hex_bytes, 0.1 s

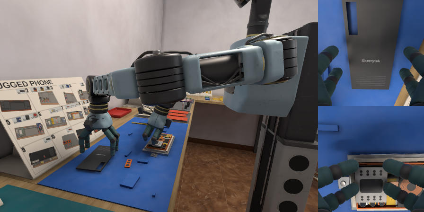R -18 295 668, -25 97 6, 24 0 97, 27, tips 19 -22 109, 19 21 109, -19 24 110, -19 -24 110. L -192 287 571, 1 100 0, -100 1 9, 90, tips 19 53 131, 19 -53 131, -19 -53 131, -19 53 131. Base. Camera 326, 1 21 98, 100 -6 0

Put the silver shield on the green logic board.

8087FB8108057FC7E4C19800800800800800800800800800800800800800800800800800800325800800800800800800800800800800800800800800800
